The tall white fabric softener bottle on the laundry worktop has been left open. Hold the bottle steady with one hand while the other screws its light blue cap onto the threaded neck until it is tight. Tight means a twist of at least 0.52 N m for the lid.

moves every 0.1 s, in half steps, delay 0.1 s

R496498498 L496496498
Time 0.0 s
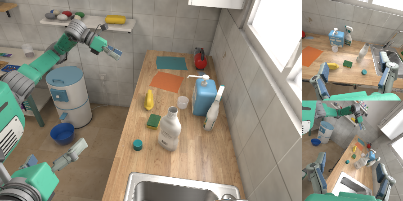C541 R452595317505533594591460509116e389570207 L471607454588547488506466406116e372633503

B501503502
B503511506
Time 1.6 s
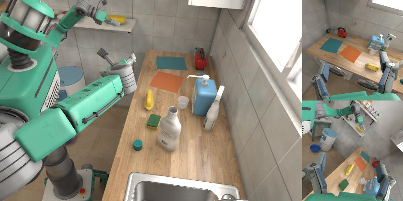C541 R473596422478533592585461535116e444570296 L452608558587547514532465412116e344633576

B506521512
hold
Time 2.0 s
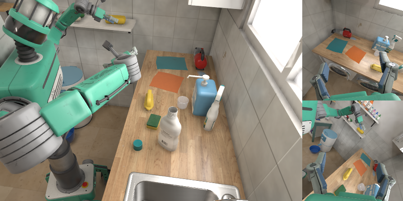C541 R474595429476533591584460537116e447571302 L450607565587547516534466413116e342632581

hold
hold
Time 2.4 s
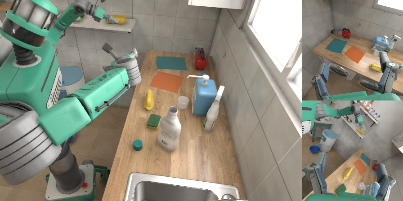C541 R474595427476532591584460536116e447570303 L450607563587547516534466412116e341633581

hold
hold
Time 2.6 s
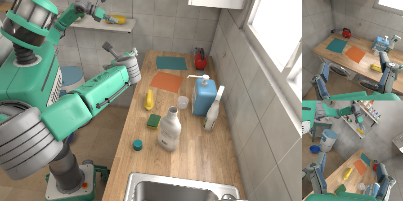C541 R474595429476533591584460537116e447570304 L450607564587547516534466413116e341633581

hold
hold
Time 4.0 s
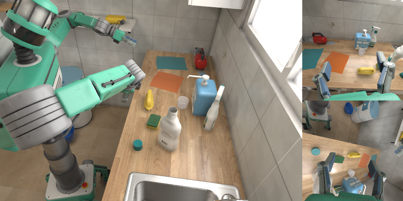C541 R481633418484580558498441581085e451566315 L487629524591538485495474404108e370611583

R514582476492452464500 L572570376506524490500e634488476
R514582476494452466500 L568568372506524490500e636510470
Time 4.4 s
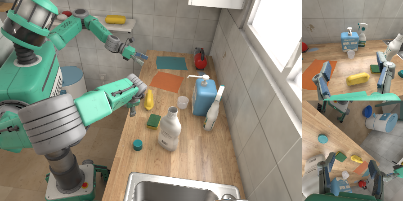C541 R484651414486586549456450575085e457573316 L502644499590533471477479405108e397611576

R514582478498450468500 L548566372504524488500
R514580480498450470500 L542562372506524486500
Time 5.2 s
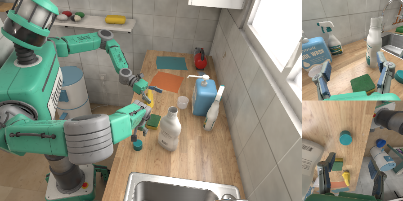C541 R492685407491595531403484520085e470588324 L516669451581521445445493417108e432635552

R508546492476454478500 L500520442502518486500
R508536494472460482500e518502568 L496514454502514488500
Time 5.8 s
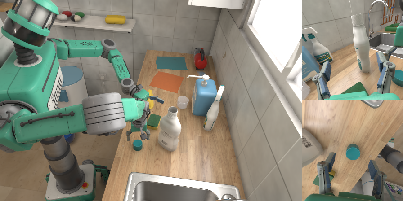C541 R494695406499600501401500488085e474586343 L516673440575514436435500424108e435644546

hold
hold
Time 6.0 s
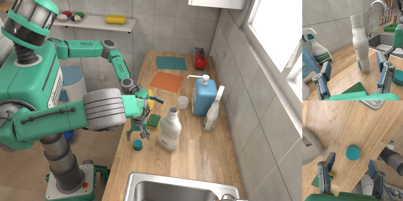C541 R494695406500600500401500488085e474586343 L515673440575514436435500424108e434645546

hold
hold
R496496498 L498496500
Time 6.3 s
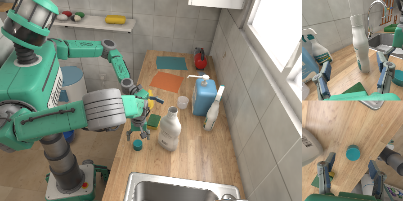C541 R494695406500600500401500488085e474586343 L515673440575514436435500424108e434645546

R494494498 L496494500
hold
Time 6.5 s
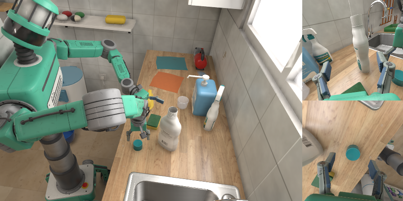C541 R494694406500600500401500488085e473586343 L515673440575514436435500424108e434645546

hold
hold
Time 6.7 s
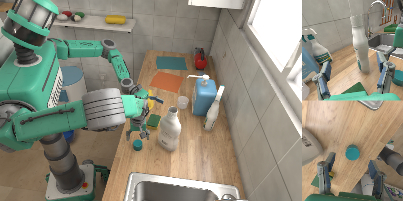C541 R494694406500600500401500488085e473585343 L515673440575514436435500424108e434645546

R498520500
R496542500
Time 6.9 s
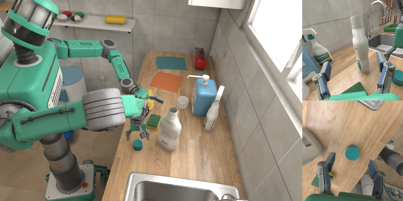C541 R494695406500600500401500488085e474586344 L515673440575514436435500424108e434644546

R496556500 L498498498
R498552500500500498488
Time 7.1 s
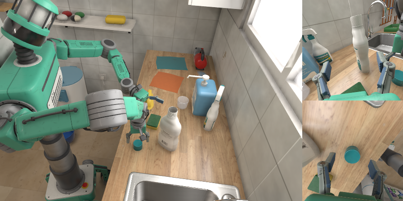C541 R494702406500600500401500488085e475589346 L515673440575514436435500424108e434645546

R496544500
R496532500500500498460e510528510
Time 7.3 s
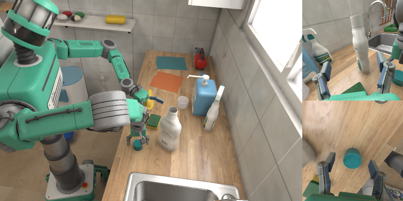C541 R494707406500600500401500488085e476592348 L515673440575514436435500424108e434645546

R496516500500500500460
R498504500500500500460
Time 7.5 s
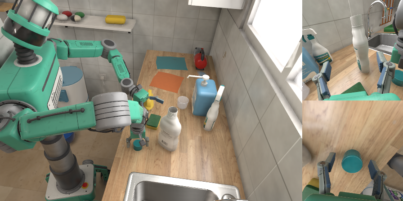C541 R493709406500600500401500488076e477594349 L515673440575514436435500424108e434645546

R498498500500500500460
R498498498500500500460 L498496500
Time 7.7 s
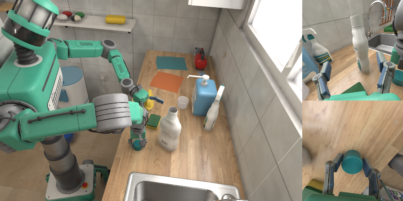C541 R494709406500600500401500488049e477594349 L515673440575514436435500424108e434645546

R498498498500500500490
R498498498500500500490
R498498500500500500490
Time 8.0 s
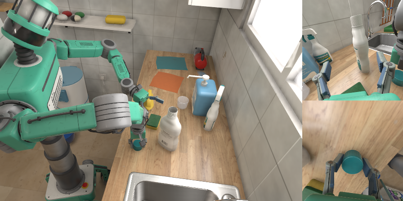C541 R494709406500600500401500488049e477594349 L515673440575514436435500424108e434645546

hold
hold
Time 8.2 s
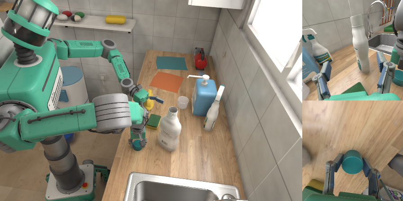C541 R494709406500600500401500488049e477594349 L515673440575514436435500424108e434645546

R496492498
R496466498
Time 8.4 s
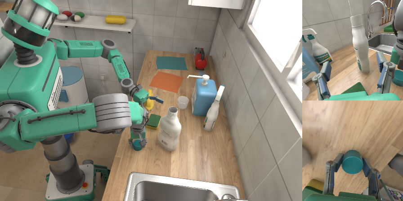C541 R494709406500600500401500488049e477594349 L515673440575514436435500424108e434645546

R498434500500498500500
R498404500500486500500
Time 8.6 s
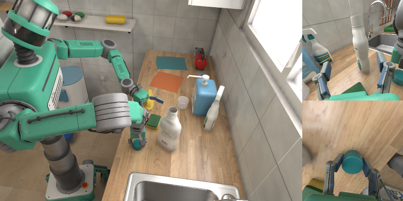C541 R494705406500600500401500488049e475590347 L515673440575514436435500424108e434645546

R496390500500472500500e478456458
R498384498500460500500e478462452
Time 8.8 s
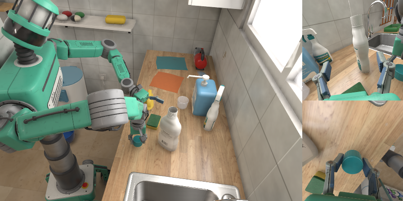C541 R493695406500600500402500482049e473584343 L515673440575514436435500424108e434645546

R500382498500454500500e476466456
R500382500500452500500e476468464
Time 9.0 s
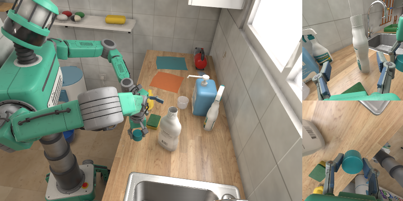C541 R493683406501600500406501467049e470580338 L515673440575514436435500424108e434645546

R500382500498452500500e478474468
R502382500498450500500
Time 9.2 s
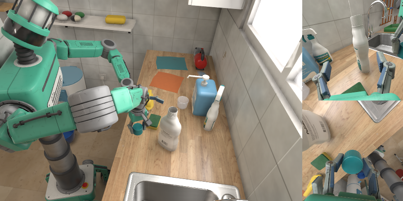C541 R494671406501600501413501451049e467576334 L515673440575514436435500424108e434645546

R504384500498450502500
R508384502500452502500
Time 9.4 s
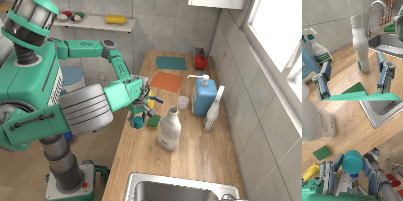C541 R494659406501600500423501436049e464574331 L515673440575514436435500424108e434645546

R518386504500452500500e490488494 L498498496
R538402506500452500500 L494504472
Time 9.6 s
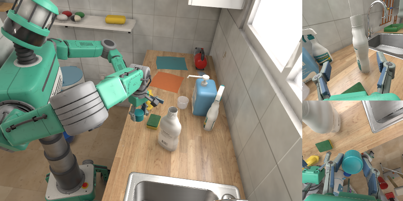C541 R495647406500600500435500424049e462571330 L515673440575514436435500424108e434645546

R556424508498454500500 L494512446
R558454508498460500500 L502518432
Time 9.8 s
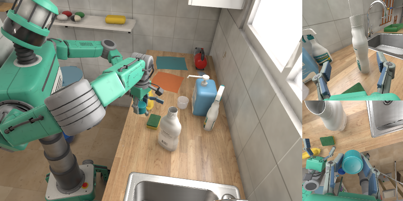C541 R500637407500600500449500414049e463572331 L515674436575514436435500424108e437646542

R548478506500470500500 L508516438
R526494504500484500500 L506506462
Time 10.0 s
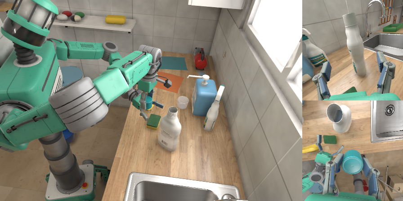C541 R506634408500600500461500408049e465573334 L516676429575514436435500424108e440648537

R508496500500494498500 L500498486
L496496500
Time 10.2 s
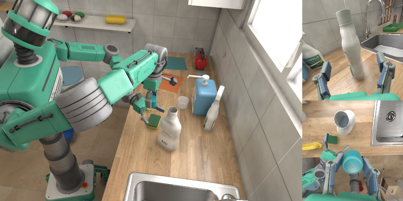C541 R508634408499600500465500406049e465573335 L516677426575514436435500424108e440649535

hold
hold
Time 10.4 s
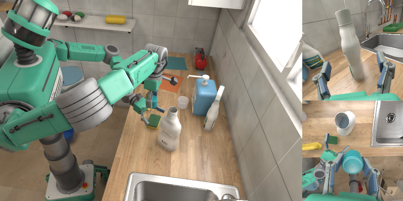C541 R508633408500600500466500406049e465573334 L516677426575514436435500424108e440649535

hold
R498498502
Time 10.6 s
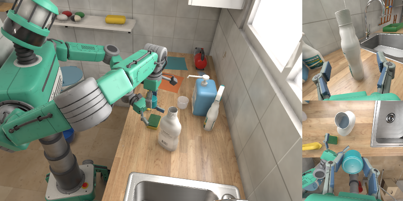C541 R508633408500600500466500406049e465573334 L516677426575514436435500424108e440649535

R498498504 L498496502
hold
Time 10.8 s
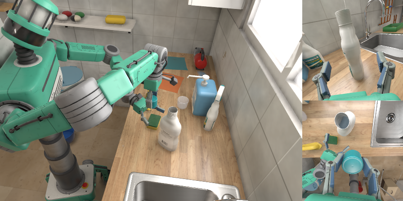C541 R508633408500600500466500406049e465573335 L516677426575514436435500424108e440649535

hold
hold
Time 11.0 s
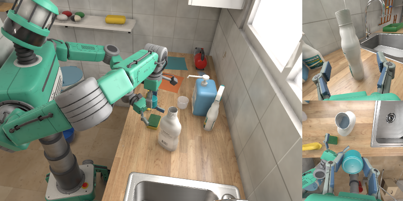C541 R509633408500600500466500406049e465573335 L516677426575514436435500424108e440649535

R518496504500486500500 L516500486500498500500
R540496506500472500500 L534502472500496500500
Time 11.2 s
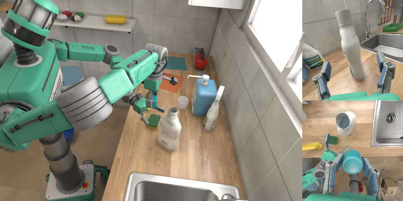C541 R509633408500600500466500406049e466574335 L516677426575514436435500424108e441649534

R562498510500464500500 L548506458500496500500
R572498510500464500500e530540546 L552508456500496500500
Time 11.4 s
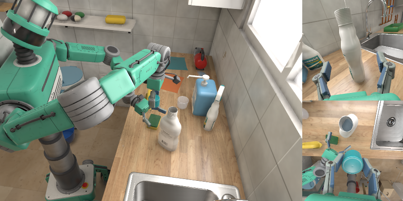C541 R514633409500600500478500402049e468576339 L521677422576514437436500423108e444650528

R574500512500464500500 L550508456
R570504510500464498500 L546504460500498500500
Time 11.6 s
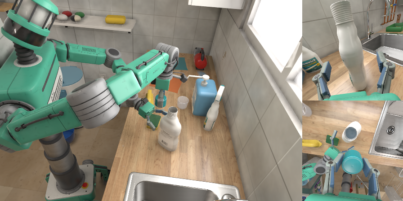C541 R522633410499600500491500400049e471581344 L527679417577514438437500422108e446651522

R556506510500464498500 L536502470
R536508508500466498500 L524500480
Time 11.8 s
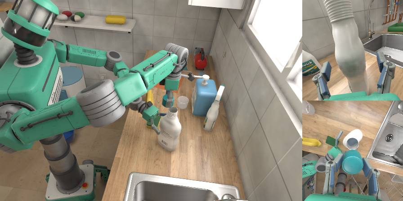C541 R530634411499600500504500400049e473584349 L532680413577514438437500422108e447652516

R516504506500478498500 L510498492
L500496498
